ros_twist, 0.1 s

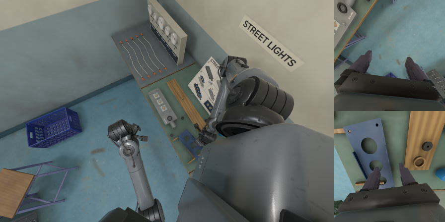R 19 -232 862, 0 0 -100, -44 -90 0, 53. L 388 -53 1056, 0 0 -100, 0 100 0, 94. Base. Camera 183 -50 1725, 15 -31 -94, -91 -42 0

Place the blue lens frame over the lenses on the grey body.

right_twist: {linear: {x: 0.000, y: 0.000, z: 0.000}, angular: {x: 0.00, y: 0.00, z: 0.00}}
right_gripper: {position: 0.018}
left_twist: {linear: {x: 0.000, y: 0.000, z: 0.000}, angular: {x: 0.00, y: 0.00, z: 0.00}}
left_gripper: {position: 0.094}
cmd_vel: {linear: {x: 0.000, y: 0.000}, angular: {z: 0.00}}
